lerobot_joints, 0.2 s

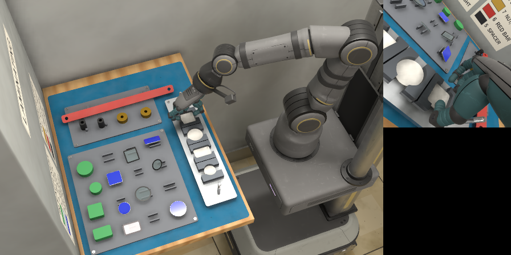R joints 13 -25 -10 134 15 37 -33, 372 -88 852, 0 -1 -100, 100 -1 0, 23, tips 13 15 90, 13 64 91, 5 36 62. Torso joints 338. Base. Camera 614 655 1980, -18 -52 -83, -94 33 0
{"j1.pos": 13.5, "j2.pos": -24.8, "j3.pos": -9.6, "j4.pos": 133.9, "j5.pos": 15.4, "j6.pos": 36.7, "j7.pos": -32.6, "grip.pos": 28, "thumb_x.pos": 13.5, "thumb_y.pos": 14.7, "thumb_z.pos": 90.2, "index_x.pos": 13.4, "index_y.pos": 64.1, "index_z.pos": 91.1, "middle_x.pos": 5.4, "middle_y.pos": 36.4, "middle_z.pos": 62.1, "t1.pos": 337.7, "forward.pos": 0.0, "left.pos": 0.0, "turn_left.pos": 0.0}

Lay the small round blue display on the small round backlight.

{"j1.pos": 15.0, "j2.pos": -19.2, "j3.pos": 2.0, "j4.pos": 127.4, "j5.pos": 9.6, "j6.pos": 35.4, "j7.pos": -19.3, "grip.pos": 26, "thumb_x.pos": 13.5, "thumb_y.pos": 16.7, "thumb_z.pos": 90.2, "index_x.pos": 13.4, "index_y.pos": 62.1, "index_z.pos": 91.1, "middle_x.pos": 5.4, "middle_y.pos": 36.7, "middle_z.pos": 61.7, "t1.pos": 337.7, "forward.pos": 0.1, "left.pos": -0.2, "turn_left.pos": 0.0}
